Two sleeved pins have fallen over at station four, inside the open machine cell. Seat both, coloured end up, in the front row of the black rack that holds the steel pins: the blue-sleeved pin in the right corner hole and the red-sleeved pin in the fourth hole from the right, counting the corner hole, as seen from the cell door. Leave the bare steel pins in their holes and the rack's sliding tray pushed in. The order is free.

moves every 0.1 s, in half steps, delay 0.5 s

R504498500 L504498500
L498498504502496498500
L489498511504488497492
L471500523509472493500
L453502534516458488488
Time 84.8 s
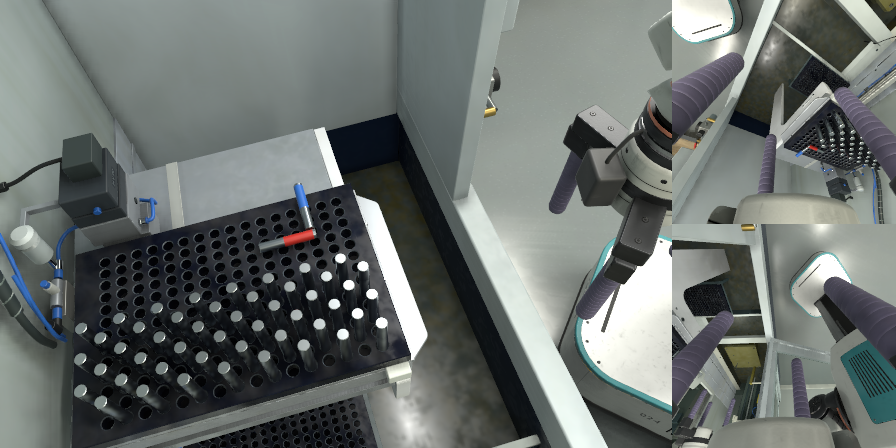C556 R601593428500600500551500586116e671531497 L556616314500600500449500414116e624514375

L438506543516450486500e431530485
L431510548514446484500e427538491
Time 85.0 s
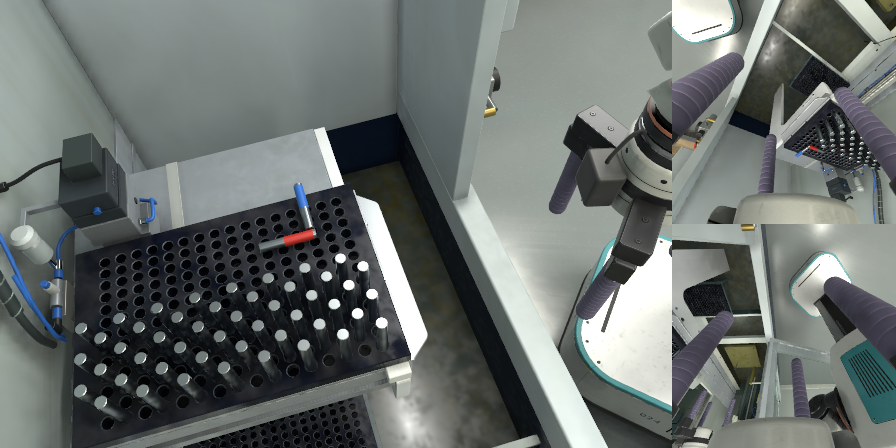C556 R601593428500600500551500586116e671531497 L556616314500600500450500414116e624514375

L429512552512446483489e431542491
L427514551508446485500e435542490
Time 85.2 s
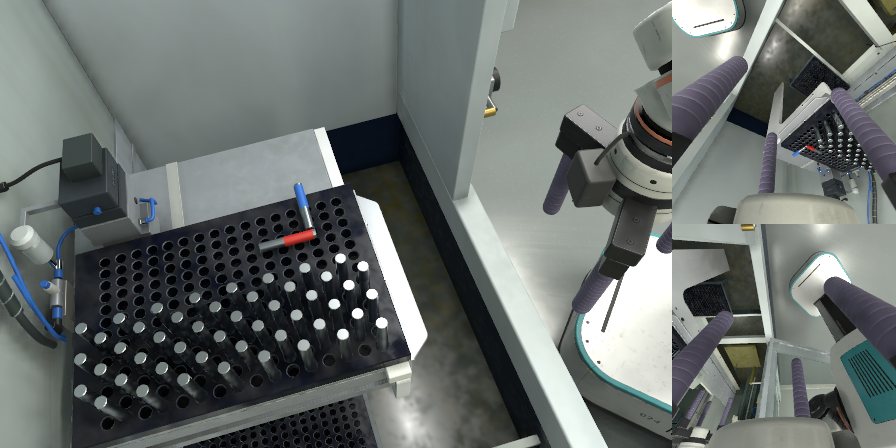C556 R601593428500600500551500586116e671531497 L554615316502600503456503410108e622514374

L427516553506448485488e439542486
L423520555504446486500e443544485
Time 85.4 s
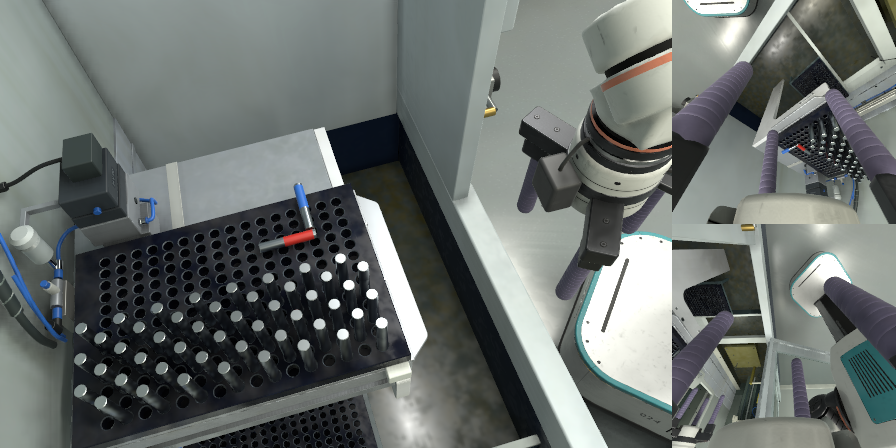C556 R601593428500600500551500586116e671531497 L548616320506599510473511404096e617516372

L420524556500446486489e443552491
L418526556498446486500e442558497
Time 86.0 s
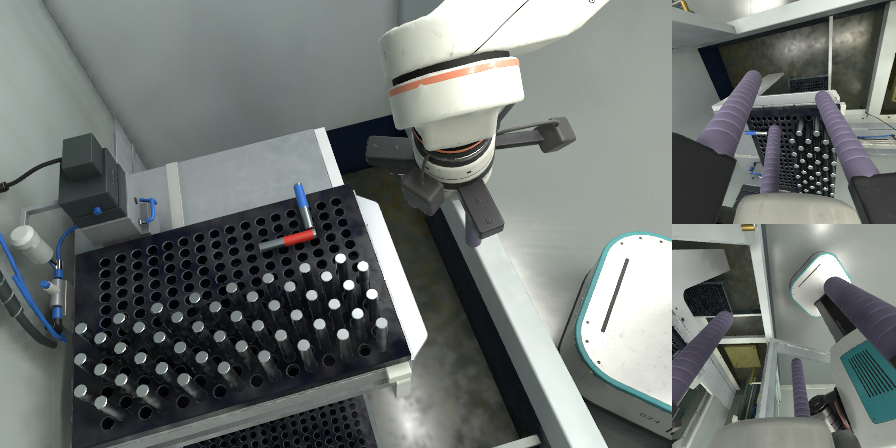C556 R601593428500600500551500586116e672531497 L522622337514596523536517408068e596529369

L430534548487446494500e460566501
L432536544484444496500e463570503
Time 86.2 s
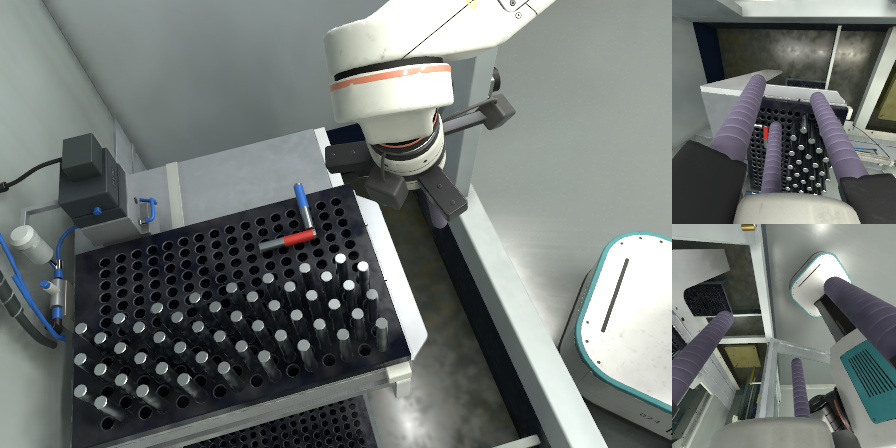C556 R601593428500600500551500586116e672531497 L512625343516596525555513417056e590535368

L434536540482442500500
L441538537480442501500
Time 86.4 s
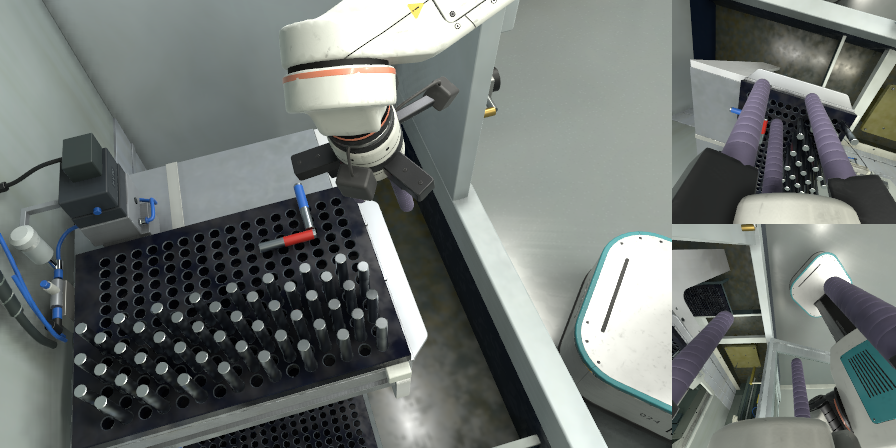C556 R601593428500600500551500586116e672531497 L504629349516596524571506430050e584541368

L447540534479442505500
L454540527479444507500
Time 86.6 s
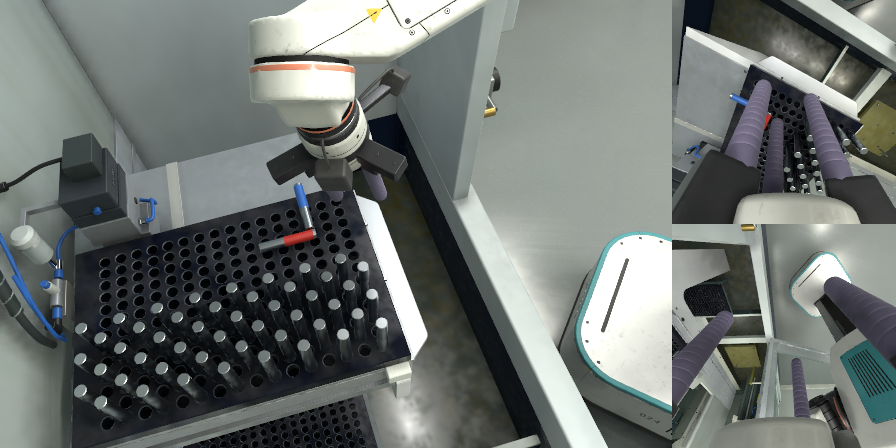C556 R601593428500600500551500586116e672531497 L495633354515596523584500445047e580548368

L463538520479452509500
L474534513483462510500
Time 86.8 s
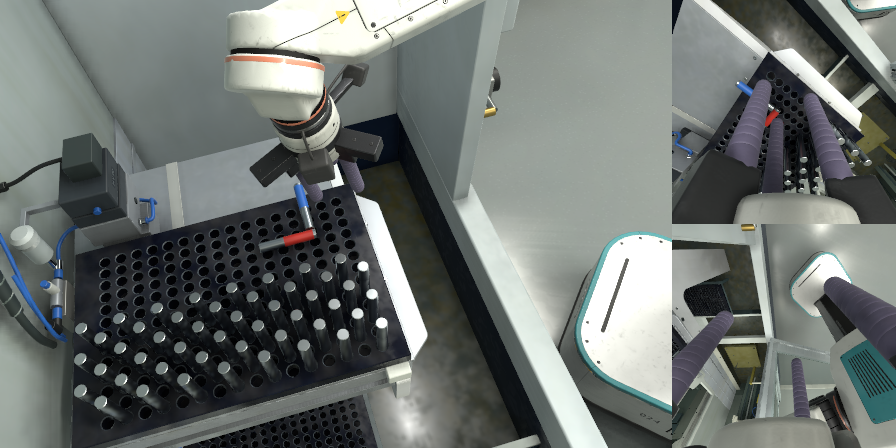C556 R601593428500600500551500586116e672531497 L488637358512597519593495465047e576555368

L485524508489476509500
L494512503
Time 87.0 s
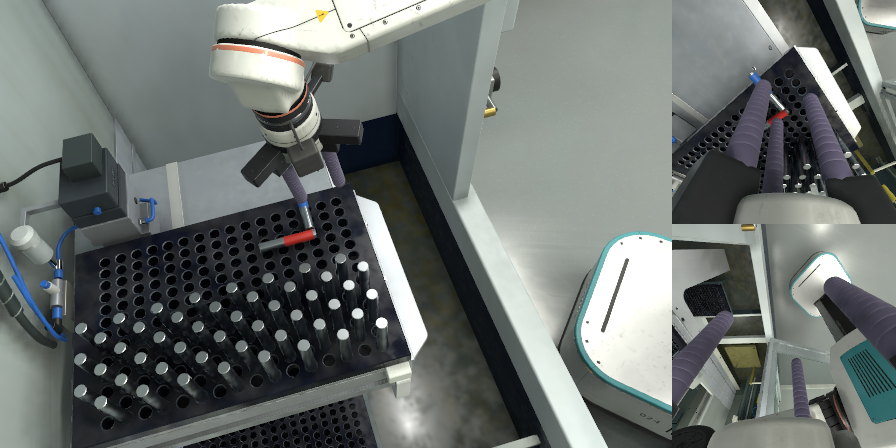C556 R601593428500600500551500586116e672531497 L481642362509599513599493486047e573562369

L500502500500498502500
L504498499
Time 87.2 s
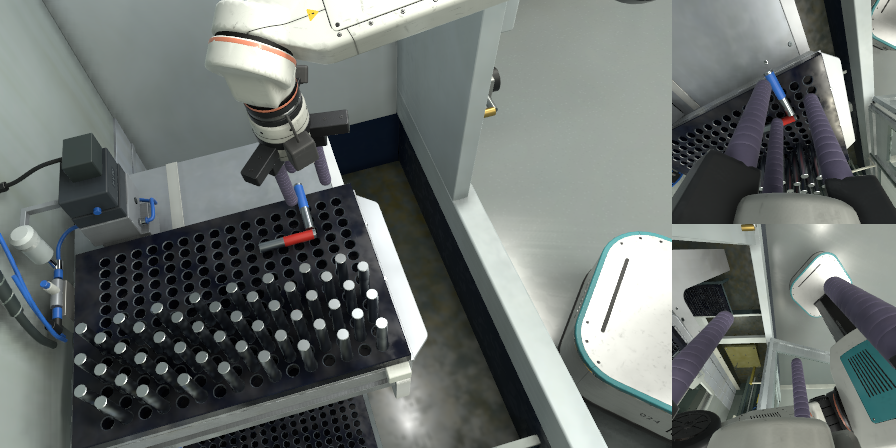C556 R601593428500600500551500586116e672531497 L476647365505600506600495507047e571568370

hold
hold
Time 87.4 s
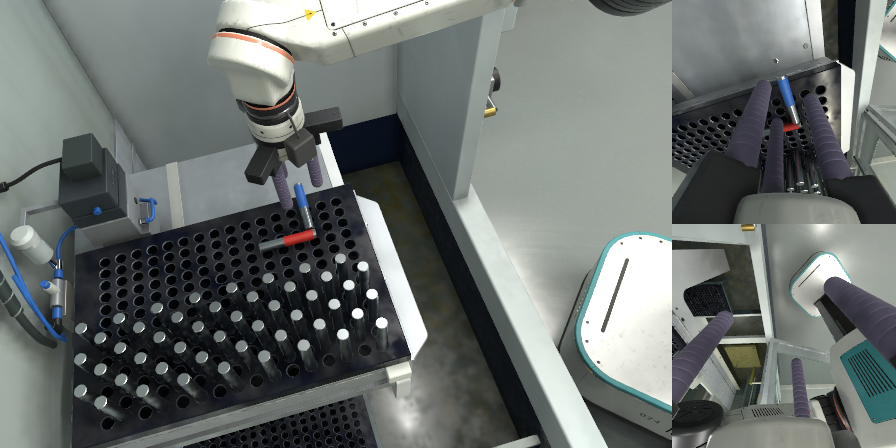C556 R601593428500600500551500586116e672531497 L473651366502600501598498520047e571573372

hold
hold
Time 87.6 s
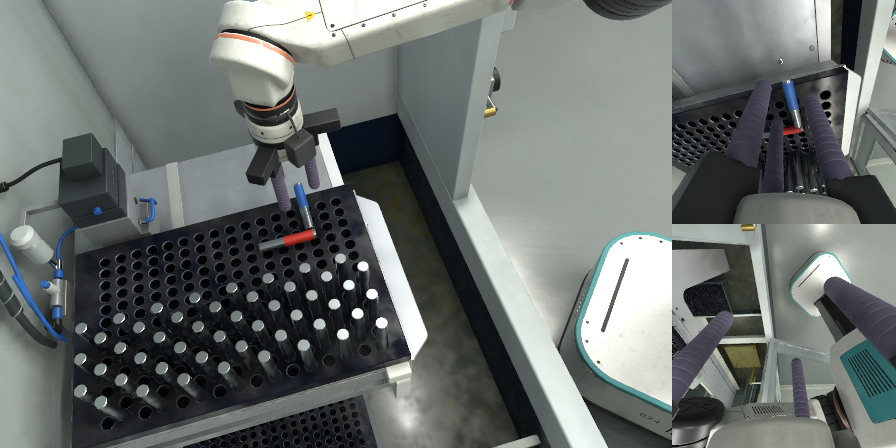C556 R601593428500600500551500586116e672531497 L472652366500600500598500522047e571574373

L506496501
L508494501
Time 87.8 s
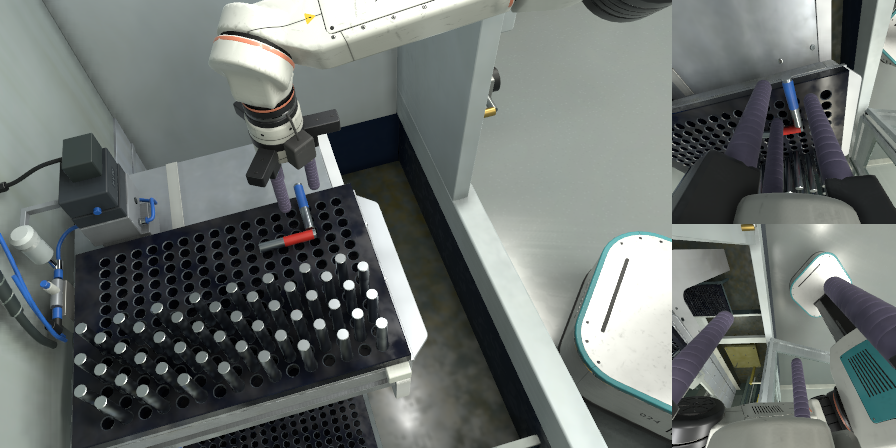C556 R601593428500600500551500586116e672531497 L472652366500600500597499522047e570575373

L510494501
hold
hold
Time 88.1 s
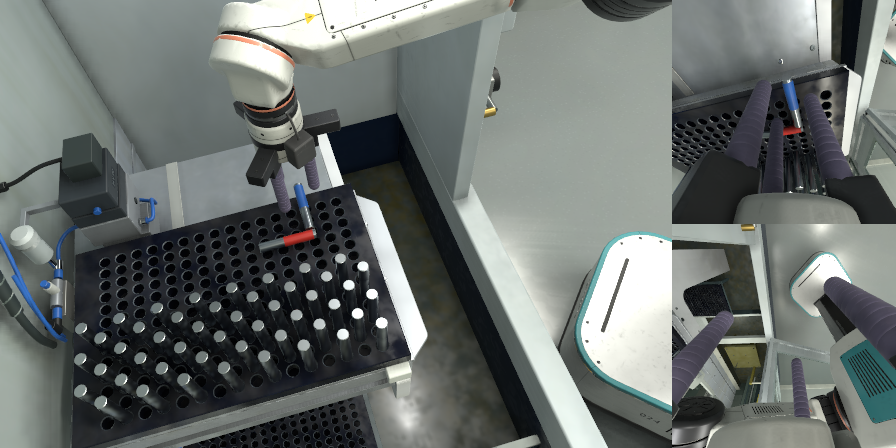C556 R601593428500600500551500586116e672531497 L472652366500600500597500522047e570575373

hold
L506506497500498502494
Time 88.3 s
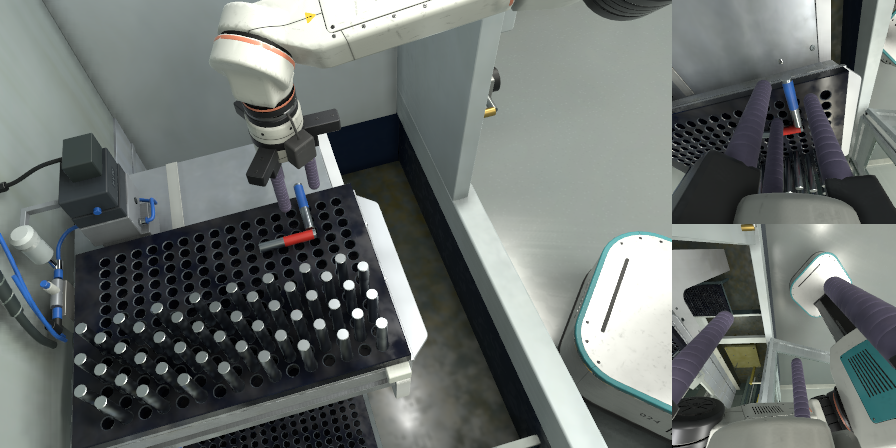C556 R601593428500600500551500586116e672531497 L473652366500600500597500522047e571574373

L509516495500494502483e497516508
L508520497e495524507
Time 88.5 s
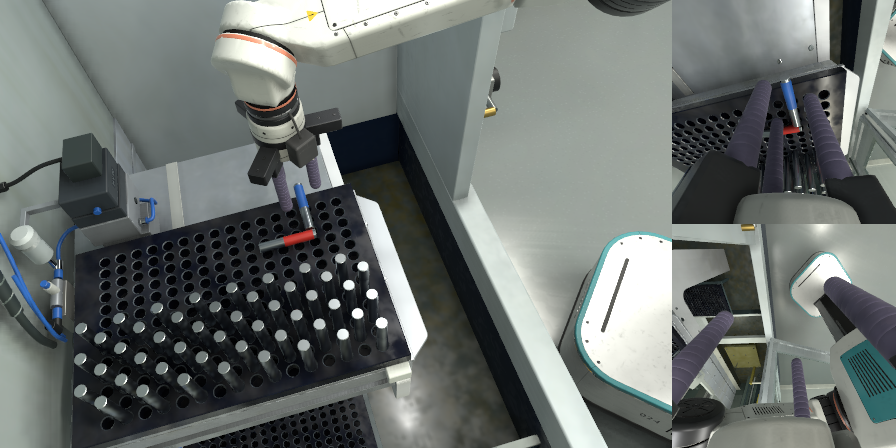C556 R601593428500600500551500586116e672531497 L473652366500600500597500522047e571574374

L508520501e492520499
L506516503e492518497
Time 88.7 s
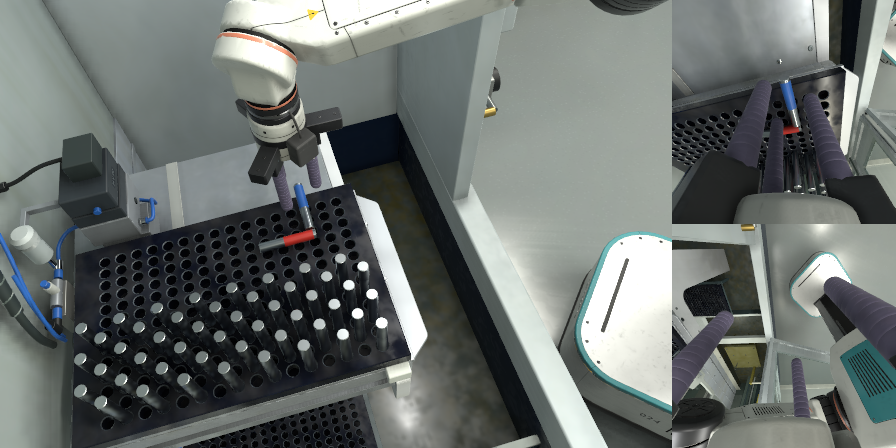C556 R601593428500600500551500586116e672531497 L473652367500600500597500522047e571573374

L504510500
hold
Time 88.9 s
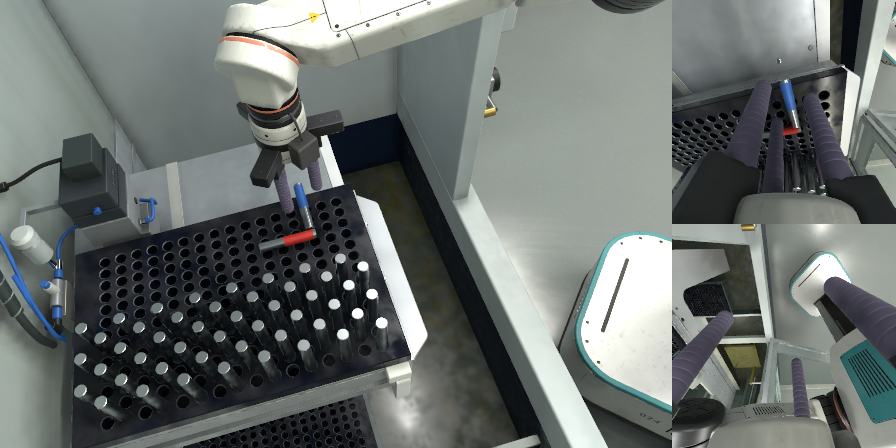C556 R601593428500600500551500586116e672531497 L473653366500600500597500524046e571573374

L506500501500500500495
hold
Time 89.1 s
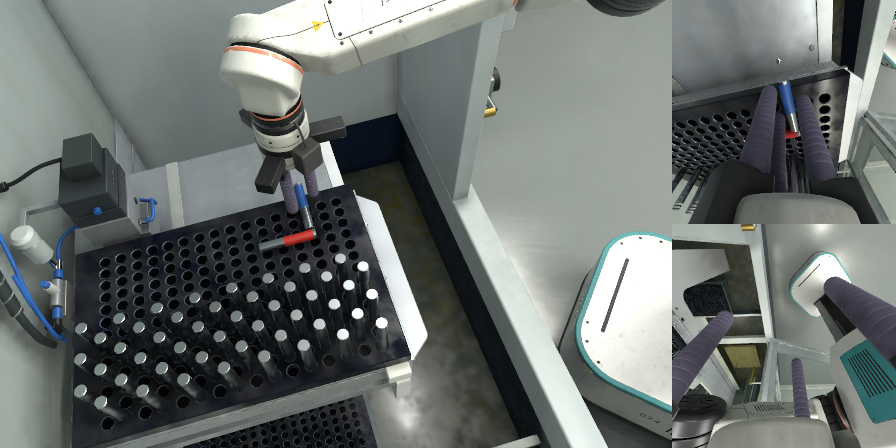C556 R601593428500600500551500586116e672531497 L474656366500600500597500525030e571575376

hold
hold
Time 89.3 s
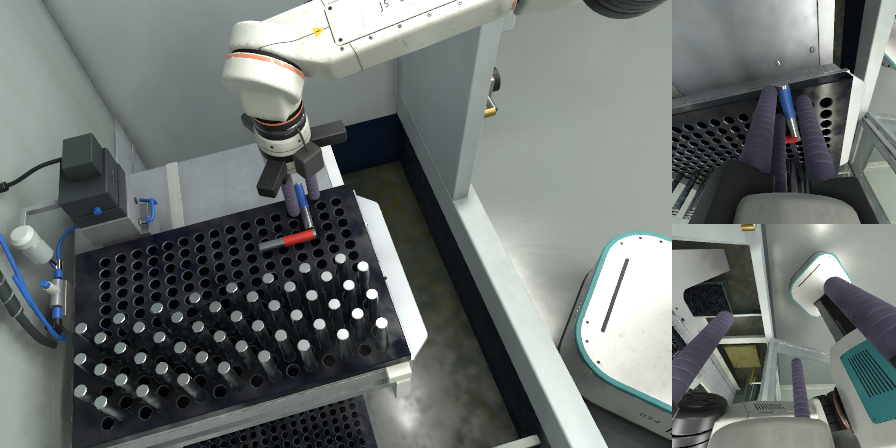C556 R601593428500600500551500586116e672531497 L474658366500600500597500525030e571576376

L504500500500500500476
hold
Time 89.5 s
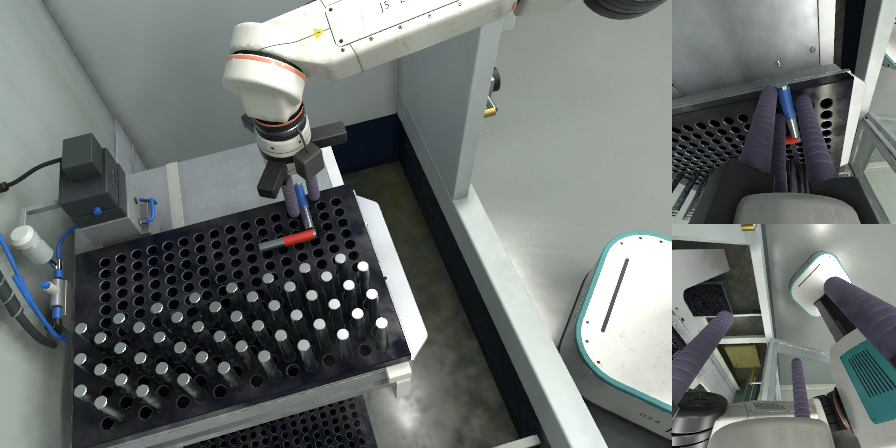C556 R601593428500600500551500586116e672531497 L474658366500600500597500525029e571576376

hold
hold
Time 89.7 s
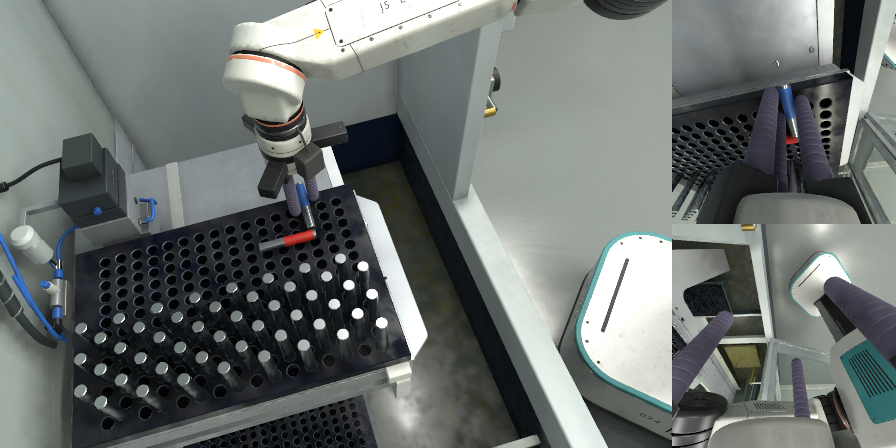C556 R601593428500600500551500586116e672531497 L474658366500600500597500525025e571576376

hold
hold
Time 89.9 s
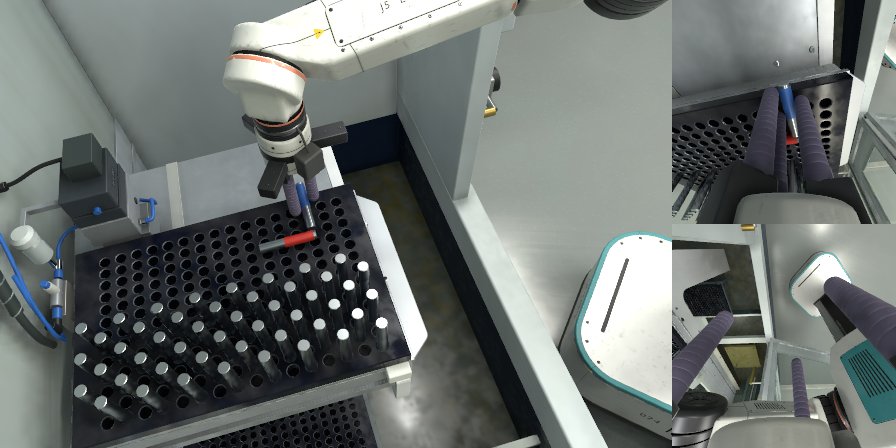C556 R601593428500600500551500586116e671531497 L474658366500600500597500525024e571576376

hold
Le496498485
Le495490477
Le495492477
Le495494477
Le493494473
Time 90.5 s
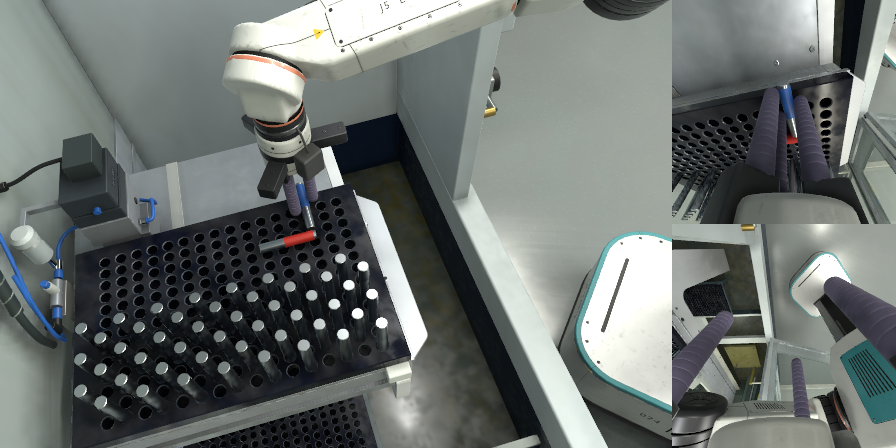C556 R601593428500600500551500586116e671531497 L474658366500600500597500525022e571576376

L504502500e495496475
Le493500477
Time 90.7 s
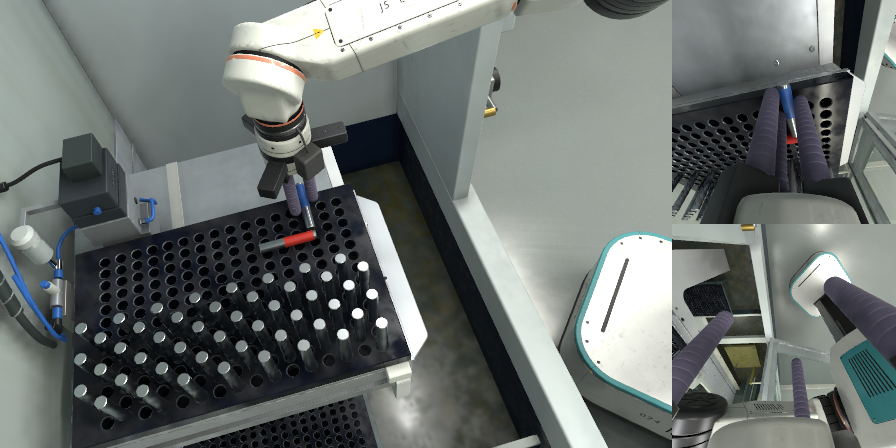C556 R601593428500600500551500586116e671531497 L474658366500600500597500525022e571575375

Le495498475
Le493500475
